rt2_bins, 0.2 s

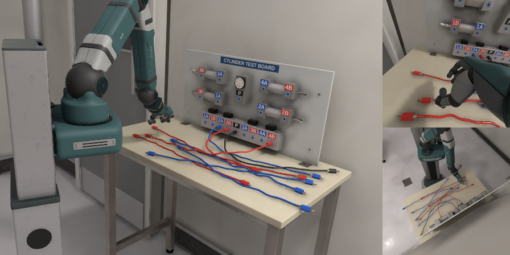R 423 368 925, -4 54 -84, 99 11 2, 21, tips 17 22 106, 17 71 107, 6 43 75. Base. Camera -114 -1030 1396, 42 85 -31, 90 -43 5

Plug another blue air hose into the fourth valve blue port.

0 125 132 114 133 131 124 199 128 128 128 128 128 128 128 128 128 128 128 128
